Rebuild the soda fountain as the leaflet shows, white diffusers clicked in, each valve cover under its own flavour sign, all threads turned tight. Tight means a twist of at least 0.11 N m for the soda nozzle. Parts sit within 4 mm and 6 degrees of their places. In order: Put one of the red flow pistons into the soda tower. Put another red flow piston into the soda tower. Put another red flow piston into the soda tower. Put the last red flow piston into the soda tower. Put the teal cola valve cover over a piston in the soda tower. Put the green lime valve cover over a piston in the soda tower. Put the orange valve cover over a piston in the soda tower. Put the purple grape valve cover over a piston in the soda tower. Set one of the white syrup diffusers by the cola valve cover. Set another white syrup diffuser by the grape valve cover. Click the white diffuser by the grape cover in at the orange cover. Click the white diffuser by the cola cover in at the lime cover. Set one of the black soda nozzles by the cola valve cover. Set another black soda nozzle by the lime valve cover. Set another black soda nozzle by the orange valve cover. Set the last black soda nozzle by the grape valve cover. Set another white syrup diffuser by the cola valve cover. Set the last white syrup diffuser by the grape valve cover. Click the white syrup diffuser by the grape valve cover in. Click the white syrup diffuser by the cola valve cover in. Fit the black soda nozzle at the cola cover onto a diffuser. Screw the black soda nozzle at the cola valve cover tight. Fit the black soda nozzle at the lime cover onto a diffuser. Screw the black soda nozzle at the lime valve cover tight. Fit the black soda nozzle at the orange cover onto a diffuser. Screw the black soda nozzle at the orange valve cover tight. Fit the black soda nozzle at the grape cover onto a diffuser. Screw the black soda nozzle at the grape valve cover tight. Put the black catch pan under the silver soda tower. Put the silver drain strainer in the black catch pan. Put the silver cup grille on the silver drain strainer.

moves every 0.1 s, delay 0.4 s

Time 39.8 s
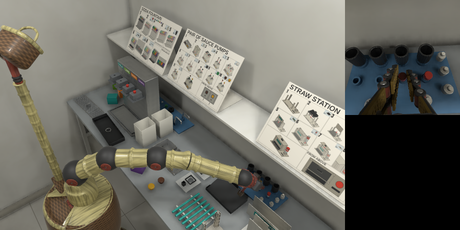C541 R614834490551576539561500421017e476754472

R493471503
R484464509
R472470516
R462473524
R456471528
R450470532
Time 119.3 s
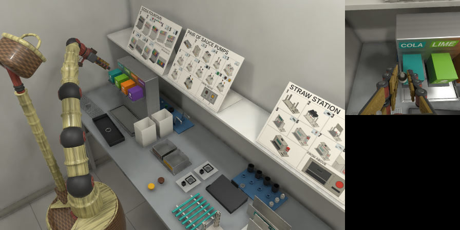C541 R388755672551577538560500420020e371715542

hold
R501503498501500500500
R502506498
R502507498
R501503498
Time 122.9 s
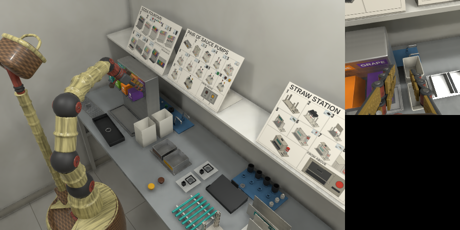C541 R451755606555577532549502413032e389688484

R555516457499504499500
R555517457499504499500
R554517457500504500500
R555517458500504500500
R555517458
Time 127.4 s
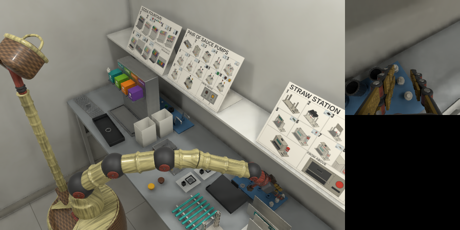C541 R632825471564577508513500401035e485747464

R499520503
R498517500500500500500
R498512500500500500481
R498506500
R497503501
hold
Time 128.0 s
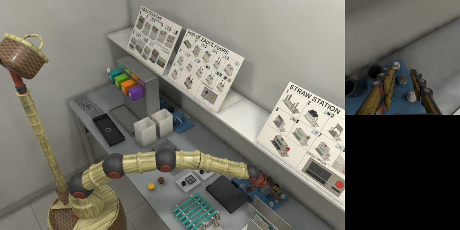C541 R632833473564576507512499401035e486751466

R498499500
hold
hold
hold
hold
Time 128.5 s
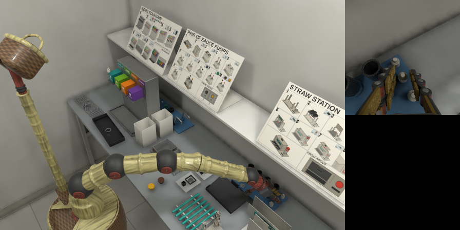C541 R632838473564576507512499401028e487753466

hold
hold
R497497500
hold
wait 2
R495485502
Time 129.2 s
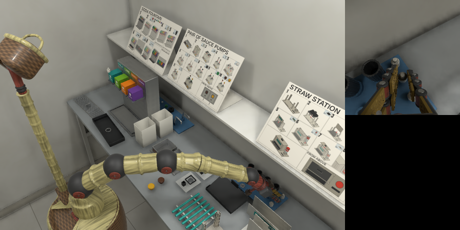C541 R632837473564576507512499401020e487753466

R492473503500499500500
R485466506
R479472508500498501500
R473476512500498501500
R470476515500497501500
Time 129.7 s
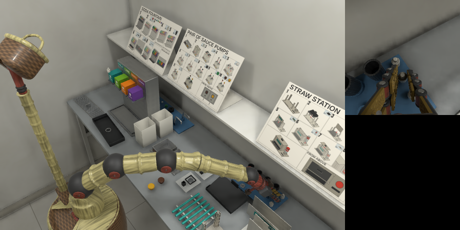C541 R631835473564576507512499401020e486752466

R464473520500497501500
R458471524500497501500
R451470529500496502500
R447469533500496502500
R445470535500496502500
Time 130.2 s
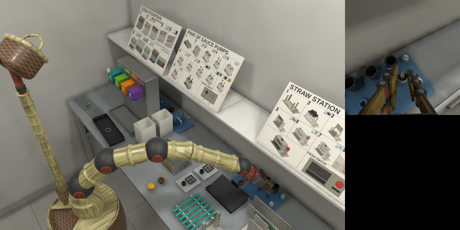C541 R620822479564577509516499401020e477736467

R445471536500496502500
R446472536500495502500
R446473537501495502500
R445473537501496502500
R445474537500496501500
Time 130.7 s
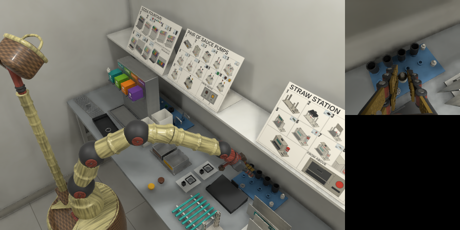C541 R594807495562577513522499402020e458715472

R445474537500496501500
R445474538500495501500
R445475538500495501500
R445475538500496500500
R445476538501496500500
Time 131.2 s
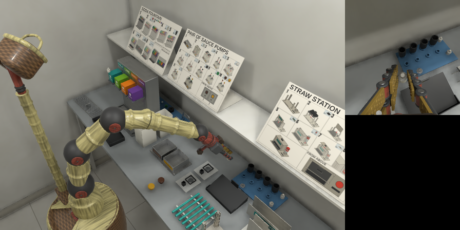C541 R567795513560578518529500404020e435700476

R445476539501496500500
R445477539501495501500
R445477539500495501500
R445478539500496500500
R445478539500496500500
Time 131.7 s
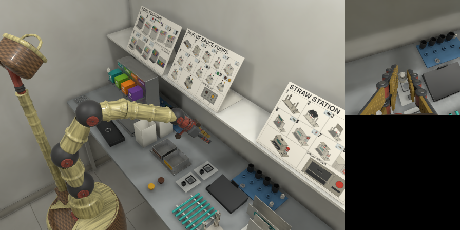C541 R539783533559577522536500407020e412691476

R445478540501495501500
R446479540501495501500
R446480540501496500500
R446479540501496500500
R446479540500495501500
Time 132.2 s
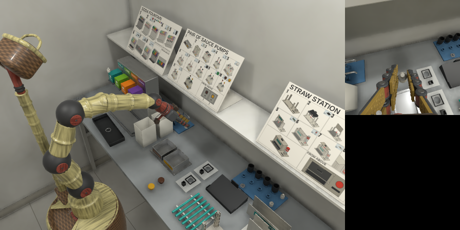C541 R511772553558577526542499409020e396687471

R446479540500495501500
R446481541501495500500
R445481541501496500500
R445481540501496501500
R445482541501495501500
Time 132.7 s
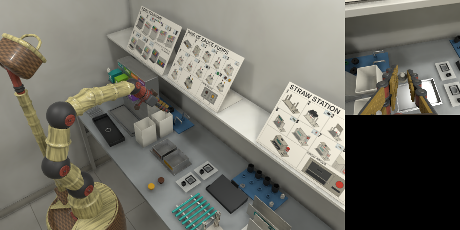C541 R483763573556577530548499412020e388686468

R445484541501495501500
R446485541500495500500
R449488538500495500500
R455494534501495500500
R469502523
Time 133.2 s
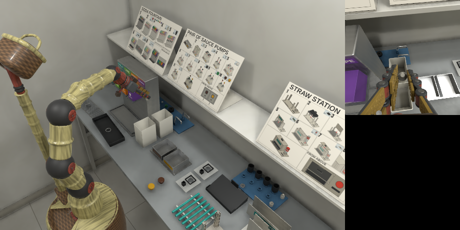C541 R456755594554577535554500416020e387686471

R483509512501498501500
R493508503
hold
hold
R500498499
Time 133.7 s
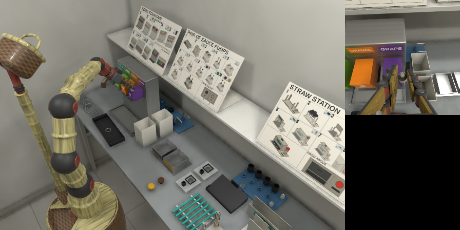C541 R434753611552576538560499420020e387686480

hold
hold
R501499498
R502498497
hold
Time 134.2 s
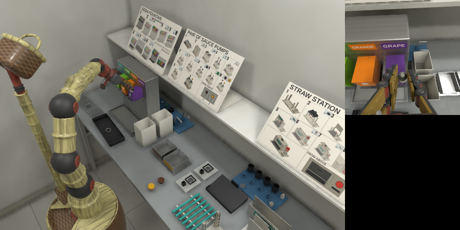C541 R433754611551577539560500420020e387687481

hold
hold
R500503498500500499500
R500507498
R500508498
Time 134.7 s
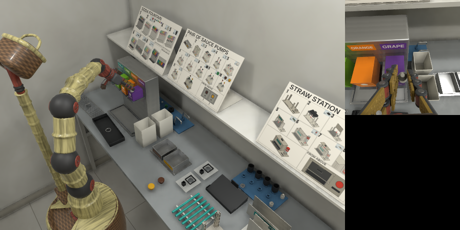C541 R434754611551577539560500420020e387687481

R500503498
R500500498
hold
hold
R500500498500500500512
hold
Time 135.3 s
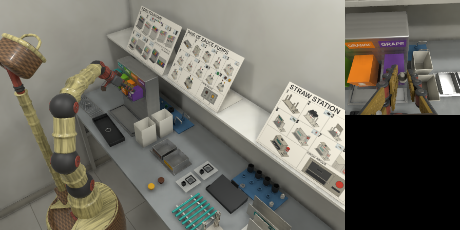C541 R434757611552576539560500420020e387687482

hold
hold
hold
hold
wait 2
R500489498
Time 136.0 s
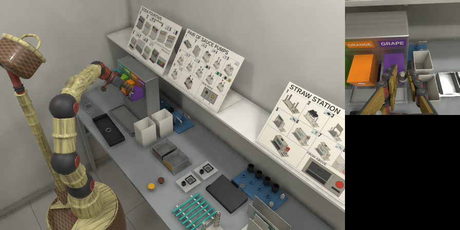C541 R434758611552576539560500420024e387687481

R500475499
R505466492
R513469481
R524478466
R534488453
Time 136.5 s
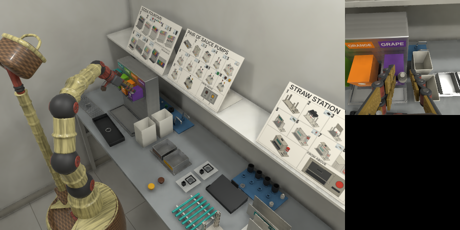C541 R434756611552576539560500420032e387687481

R540497444
R542502442
R541504444
R540505448
R533503457
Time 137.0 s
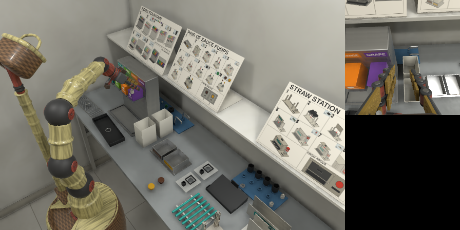C541 R445745596552576539561500420032e386685470

R523502469
R512500482
hold
R501499497
hold
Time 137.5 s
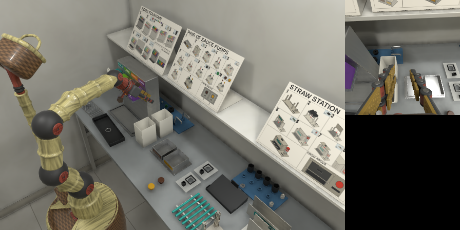C541 R464747571551576540561500421032e380685453

hold
hold
hold
R499498498
hold
hold
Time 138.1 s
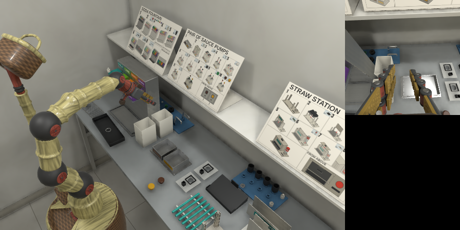C541 R467748568552576539560499420032e378685452

hold
B500502500
B499506500
B497513500
B496520500
B495528500
B493534500
B492540501
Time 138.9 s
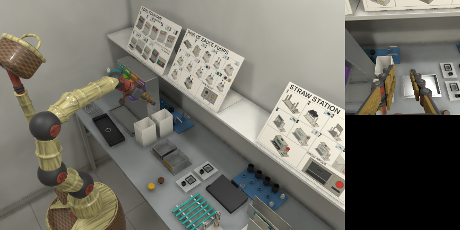C541 R466748569552576539560500420032e378685452

B491545501
B490550501
B489553500
B489556500
B489558500
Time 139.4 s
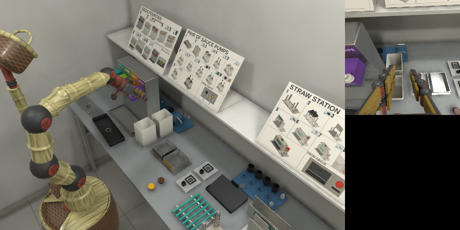C541 R453748580552576539561500420032e366685462

B489560501
B488560501
B488559501
B489557500
B489554500
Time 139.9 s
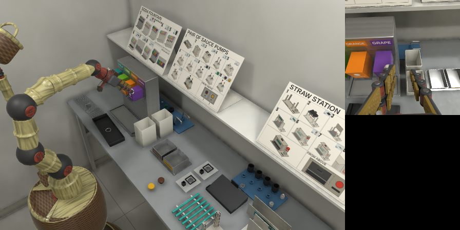C541 R431748599552576539561499420032e345685480

B490551500
B491547501
B492542501
B493536501
B494530500
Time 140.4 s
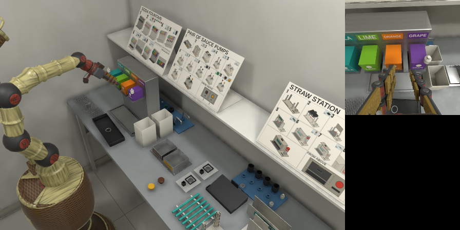C541 R408748619552576539561499420032e322685500

B495523500
B497516500
B498509500
hold
hold
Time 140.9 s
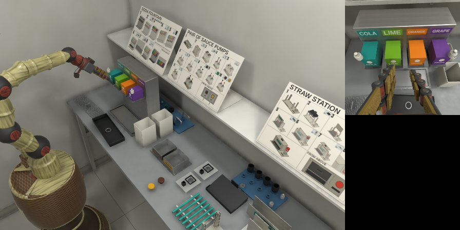C541 R393748632552576539561499421032e306685514

hold
hold
hold
R506502491493495508500
R514506483487489515500
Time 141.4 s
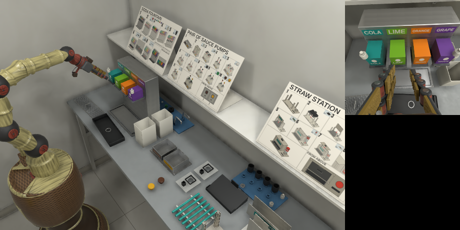C541 R391748633552576539561499421032e303685516

R523509478489488514500
R526512475497491506500
R524510474507497494500
R520506476515502484500
R518504478520505479500
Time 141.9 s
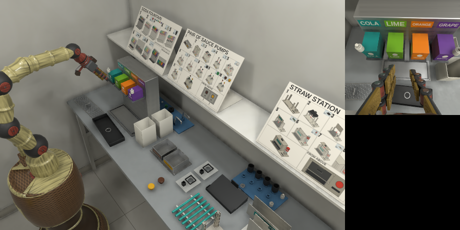C541 R394750630538586534568499427032e305684521

R519505480521506478500
R522507481520507478500
R522507482519507478500
R521506481519506477500
R520504479518505477500
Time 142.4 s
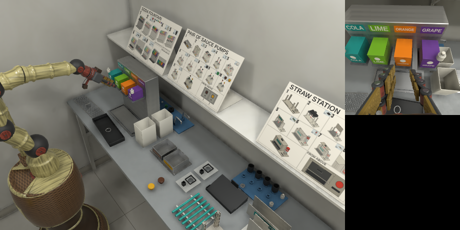C541 R405755619552570550569500428032e297686516

R518502479513501483500e502505513
R512502485507495491500
R509502489504491496500
R508504491503491497500
R508503491504491497500
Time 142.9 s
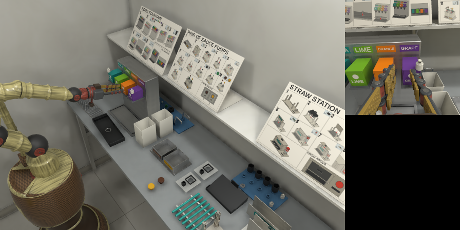C541 R416758610576527559562500421032e289693512

R511503488505487496500
R515505484505481496500
R518508481506476496500
R520509480507473497500
R520509481507472497500
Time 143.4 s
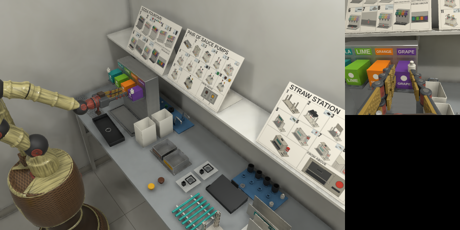C541 R421760605567516572573500432032e294691521

R518507486507472497500
R513505495507477498500
R508502507505486498500
R502499514
R498497511
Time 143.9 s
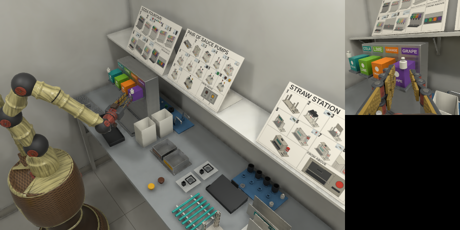C541 R430765597530505595595500470032e327691529

hold
hold
R501499500
R501499504
R502499512
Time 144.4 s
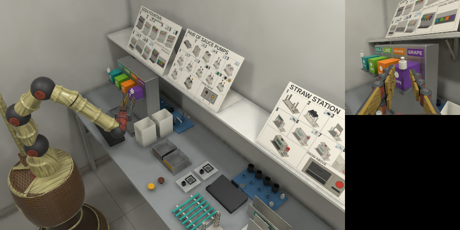C541 R433766600513500599599500487032e347697529

R502499518500501500500
R502500518
R501499513499501500479
R500498507
R499497503500500500500
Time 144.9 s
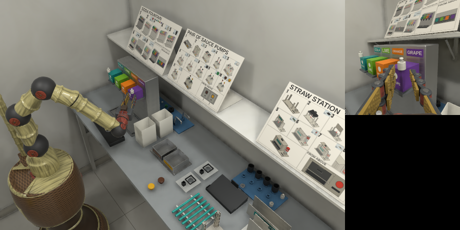C541 R435767602514499599599500486032e347697529

hold
hold
hold
hold
hold
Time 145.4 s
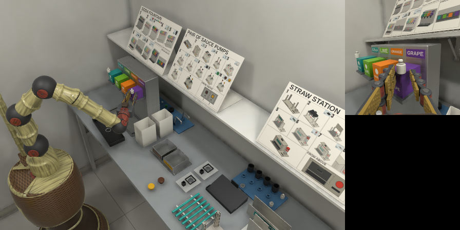C541 R435767608514500599599500486031e348697531

hold
hold
hold
R498499501
hold
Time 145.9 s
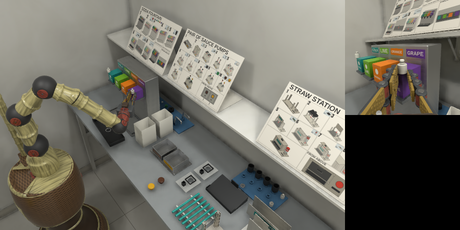C541 R435767608514500599599500486020e348697531

R498499501
hold
hold
R497497492
R494496484500501500500
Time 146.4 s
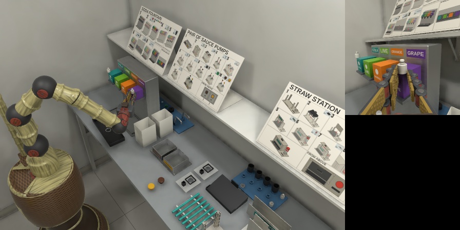C541 R435767608514500599599500486019e348697532

R486503482500504500500
R476514489500508500500
R467527501500513500500
R462536512500515500500
R465544523500516500500
R473546530499515500500
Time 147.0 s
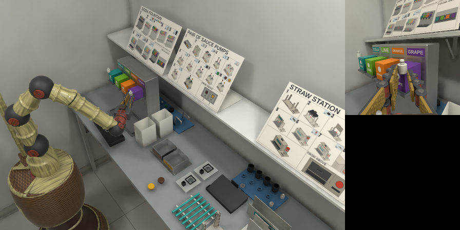C541 R432768603518500598598500482019e345696530

R484543537499515500500
R493537541499515500500
R503526545499515500500
R510514545499514500500
R514501536500510500500
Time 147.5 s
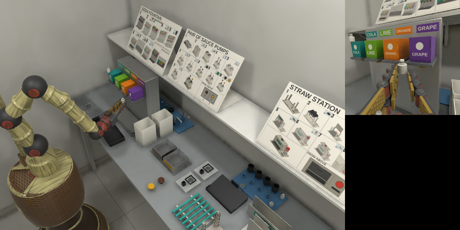C541 R416788612544499590590500456019e336698534

R514495522
R510493509
R505494502
hold
hold
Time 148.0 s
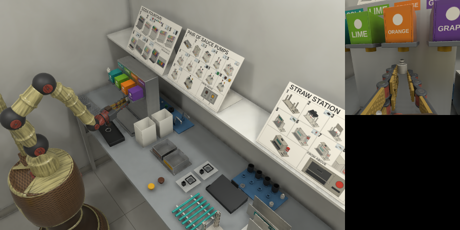C541 R420798633563500578578500437019e339705550

hold
R500498499
R501498498
hold
hold
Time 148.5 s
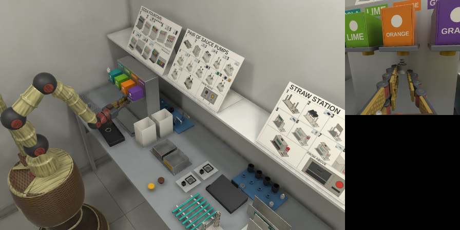C541 R421797635562500578578500438019e339705551

R500498498
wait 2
R501495498
R501491497499501499500
R501490497
R500490498
R500491499
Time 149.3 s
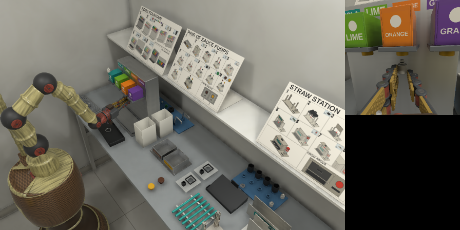C541 R422797635562500578578500438019e339705551

R500491499
R499489498
R499487498
R500486499
R500484499
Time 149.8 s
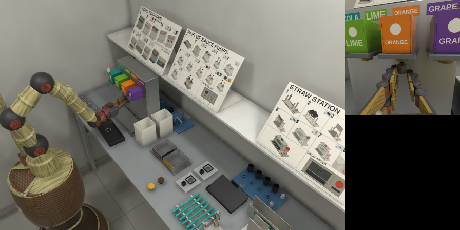C541 R422793634563500578578498437019e337703549

hold
R500486498
R500492498
R500498498
R500501498
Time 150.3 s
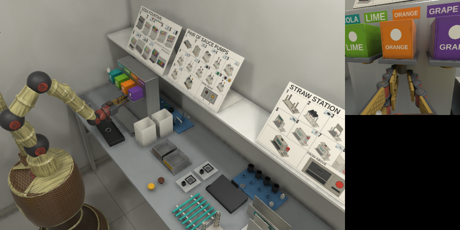C541 R422792634563504578578499437019e334701546

R500502498
hold
R500502498
hold
hold
